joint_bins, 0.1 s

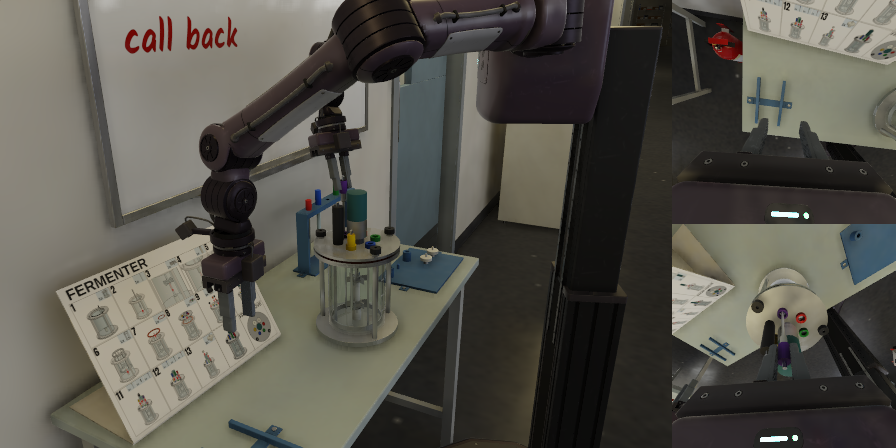R joints 101 32 -119 102 -56 20 31, 423 -77 349, -20 24 -95, -77 -64 1, 17. L joints 88 43 -124 71 -55 9 -76, 537 349 239, 0 0 -100, -29 -96 0, 44. Torso joints 941. Base. Camera 252 1108 691, 15 -93 -34, -99 -15 -2

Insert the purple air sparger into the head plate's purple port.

121 125 126 123 132 124 125 0 128 128 128 128 128 128 128 103 128 128 128 128
